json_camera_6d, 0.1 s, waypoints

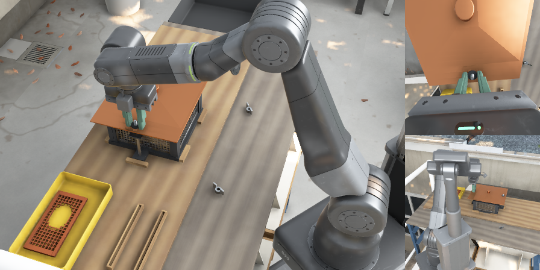R -163 -31 1260, 1 68 73, 95 23 -23, 23. Camera 1894, -1 -68 -73
{"arm": {"position": [-0.163, -0.031, 1.260], "rotation": [0.325, -0.693, 0.643, 0.946, 0.230, -0.230], "gripper": 0.023}}

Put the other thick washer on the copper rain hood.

{"arm": {"position": [-0.163, -0.031, 1.260], "rotation": [0.325, -0.693, 0.643, 0.946, 0.230, -0.229], "gripper": 0.038}}
